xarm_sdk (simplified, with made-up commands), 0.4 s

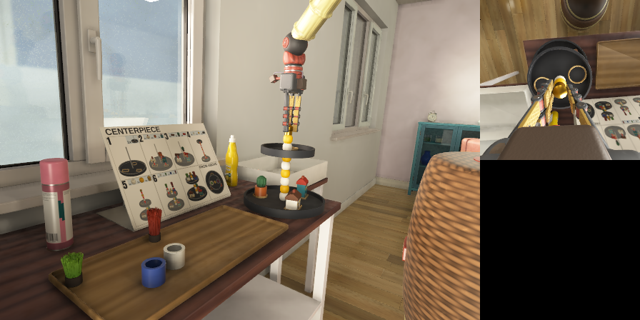R 613 -364 291, 0 0 -100, 10 99 0, 30. Base. Camera 198 611 361, 53 -83 -19, -84 -54 4
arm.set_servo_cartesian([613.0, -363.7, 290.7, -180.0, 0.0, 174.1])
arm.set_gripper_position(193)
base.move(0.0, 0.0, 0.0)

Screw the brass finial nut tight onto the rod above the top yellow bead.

arm.set_servo_cartesian([613.3, -362.9, 289.8, -180.0, -0.1, 162.8])
arm.set_gripper_position(290)
